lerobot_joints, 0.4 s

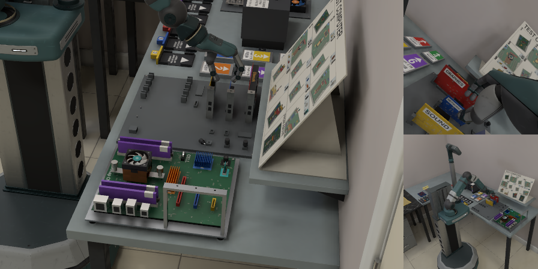R joints -90 43 101 -11 0, 44 646 110, 0 17 -98, 0 98 17, 32, tips 15 19 125, 24 66 126, 6 67 126. Torso joints 624. Base. Camera 1541 791 1040, -79 -11 -60, -16 99 2
{"j1.pos": -90.0, "j2.pos": 43.3, "j3.pos": 100.9, "j4.pos": -11.1, "j5.pos": 0.0, "grip.pos": 33, "thumb_x.pos": 15.5, "thumb_y.pos": 19.2, "thumb_z.pos": 124.7, "index_x.pos": 23.9, "index_y.pos": 65.6, "index_z.pos": 125.6, "middle_x.pos": 6.0, "middle_y.pos": 67.0, "middle_z.pos": 125.5, "t1.pos": 624.1, "forward.pos": 0.0, "left.pos": 0.0, "turn_left.pos": 0.0}

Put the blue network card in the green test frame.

{"j1.pos": -90.2, "j2.pos": 44.8, "j3.pos": 99.3, "j4.pos": -11.1, "j5.pos": 0.1, "grip.pos": 21, "thumb_x.pos": 15.5, "thumb_y.pos": 29.8, "thumb_z.pos": 124.1, "index_x.pos": 23.9, "index_y.pos": 63.7, "index_z.pos": 125.1, "middle_x.pos": 6.0, "middle_y.pos": 64.0, "middle_z.pos": 125.1, "t1.pos": 624.1, "forward.pos": 0.0, "left.pos": 0.0, "turn_left.pos": 0.0}
